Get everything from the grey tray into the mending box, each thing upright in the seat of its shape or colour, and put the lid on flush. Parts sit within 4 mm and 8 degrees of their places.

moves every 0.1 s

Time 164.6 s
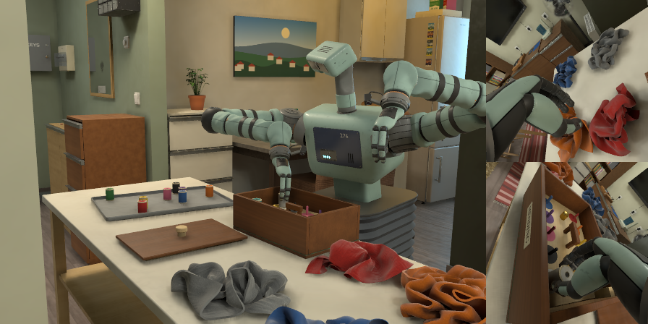C510 R534589604499600500499500400021t513522604i518555605m503556606e478539676 L581546522499600500549500587020t512477604i518444605m503444605e664519560

R500499501
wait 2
Rt501507499i499496499m500496499
Rt500502500i500499500m500499500
Rt500499500i500501500m500501500
Ri500501500m500502500
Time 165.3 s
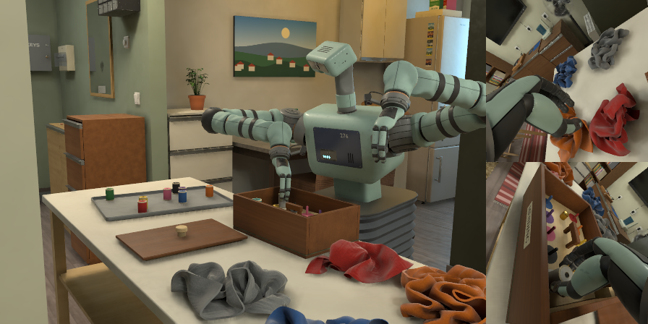C510 R534589603499600500499499400024t513520605i518557605m503557606e478539676 L581546522499600500549500587020t512477604i518444605m503444605e664519560

Rt500499500i500502500m500502500
Rt500498500i500503500m500503500
Rt500495500i500506500m500506500
Rt500495500i500506500m500506499
hold
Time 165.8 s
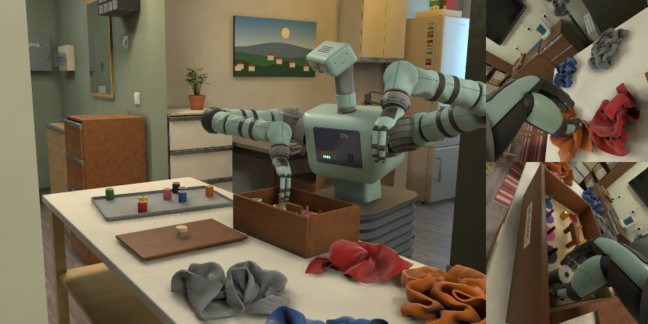C510 R534589603499600499499499400035t513516605i518563605m503563606e478539676 L581546522499600500549500587020t512477604i518444605m503444605e664519560

hold
hold
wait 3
R500490501
R499479502
R493468508499501500500
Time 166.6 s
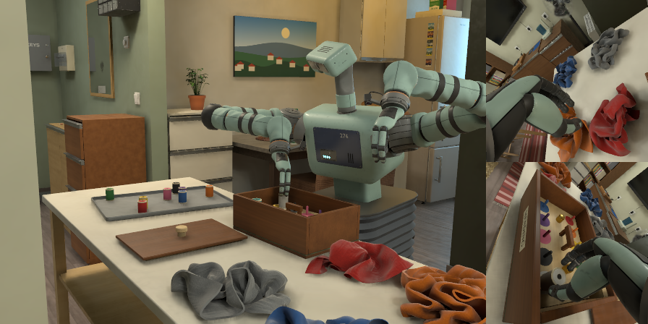C510 R533584604499600499499499400037t513515605i518564605m503565605e478536677 L581546522499600500549500587020t512477604i518444605m503444605e664519560

R486462515499502500500t500498500i499502500m501501500
R475467524500503500500m501502500
R466476532501503500500i500502500
R461485537501504500500m500501500
R460491538500504500500
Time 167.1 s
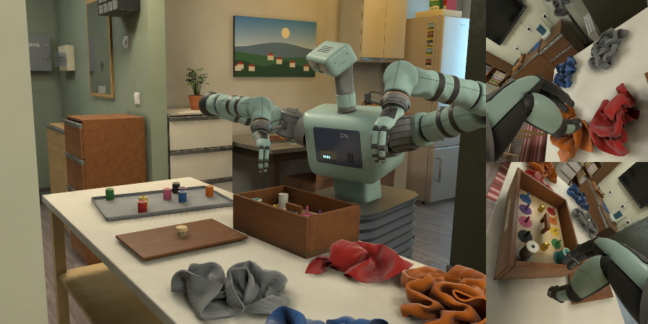C510 R517570619499600499493498400041t513513605i518566605m504566605e474527700 L581546522499600500549500587020t512477604i518444605m503444605e664519560

R460495538501504500500
R459497538501505500500
R459498539501505500500
R460499539501504500500
R460499539501504500500
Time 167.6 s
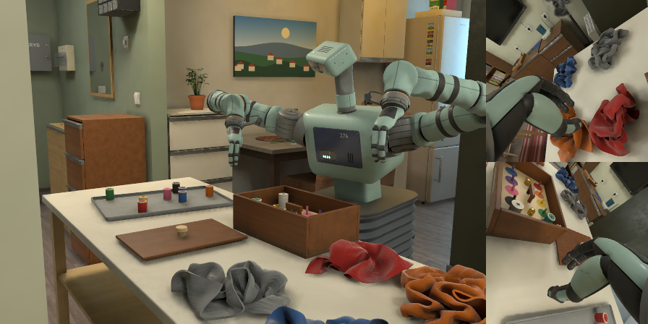C510 R495569640499600499485499401041t513513605i518566605m504566605e479526733 L581546522499600500549500587020t512477604i518444605m503444605e664519560

R460499538501504500500
R460499538501505500500
R461499539501505500500
R461499539500504500500
R461500539500504500500
